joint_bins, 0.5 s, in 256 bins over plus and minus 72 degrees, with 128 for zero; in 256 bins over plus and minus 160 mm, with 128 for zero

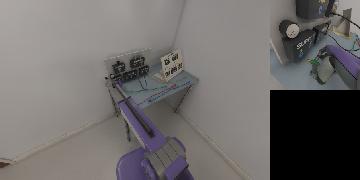R joints -11 84 172 -38 -61 102, 814 48 45, 38 14 -91, 32 -95 -1, 0, tips 17 36 105, 20 58 103, 7 33 70, -8 29 64, -17 31 56. Torso joints 634. Base. Camera 31 142 775, 65 -26 -72, -37 -93 0

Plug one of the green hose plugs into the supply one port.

125 128 147 124 116 142 1 128 122 132 126 134 132 128 128 127 128 128 128 128 128 128 128 128 128 128
